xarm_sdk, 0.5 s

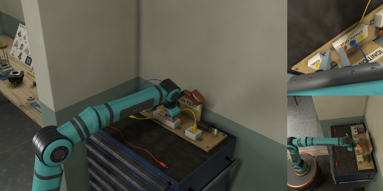R 825 -83 104, 37 16 -91, 29 92 28, 26. Camera -224 -867 991, 63 59 -50, 69 -73 1
arm.set_servo_cartesian([825.3, -82.9, 103.7, 162.9, 17.0, 157.5])
arm.set_gripper_position(197)

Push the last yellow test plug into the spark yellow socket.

arm.set_servo_cartesian([821.6, 3.2, 107.3, 164.9, -4.1, 143.8])
